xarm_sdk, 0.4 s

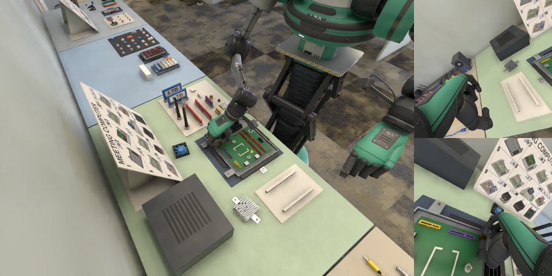R 491 -60 14, 2 1 -100, 91 -41 1, 6, tips 17 33 106, 19 61 108, 7 46 63, -10 43 56, -22 42 50. L 414 329 214, 0 0 -100, -100 2 -1, 24, tips 17 -20 107, 16 -74 108, 6 -44 74, -10 -40 66, -21 -39 59. Base. Camera 846 295 703, -39 -47 -79, -72 69 -5
right.set_servo_cartesian([491.1, -60.1, 13.8, 179.4, -1.1, 65.7])
right.set_gripper_position(49)
right.move_thumb(16.5, 32.5, 106.2)
right.move_index(19.0, 60.6, 108.1)
right.move_middle(6.7, 45.6, 62.9)
right.move_ring(-10.0, 43.4, 55.9)
right.move_little(-21.8, 42.1, 50.3)
left.set_servo_cartesian([414.3, 328.8, 214.2, -179.7, -0.3, -91.1])
left.set_gripper_position(216)
left.move_thumb(16.5, -19.6, 106.7)
left.move_index(16.4, -74.5, 107.7)
left.move_middle(6.2, -43.6, 73.9)
left.move_ring(-9.9, -40.4, 65.7)
left.move_little(-21.4, -39.3, 59.3)
base.move(0.0, 0.0, 0.0)

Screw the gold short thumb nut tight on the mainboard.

right.set_servo_cartesian([491.4, -60.1, 14.5, 179.4, -1.1, 64.0])
right.set_gripper_position(0)
right.move_thumb(20.2, 48.5, 96.7)
right.move_index(21.8, 43.0, 96.6)
right.move_middle(6.7, 45.6, 63.0)
right.move_ring(-10.1, 43.4, 55.9)
right.move_little(-22.2, 42.0, 50.0)
left.set_servo_cartesian([414.1, 328.8, 214.4, -179.7, -0.3, -91.1])
left.set_gripper_position(218)
left.move_thumb(16.8, -19.4, 106.7)
left.move_index(16.4, -74.3, 107.6)
left.move_middle(6.2, -43.7, 73.9)
left.move_ring(-9.9, -40.4, 65.8)
left.move_little(-21.2, -39.3, 59.4)
base.move(0.0, 0.1, 0.0)
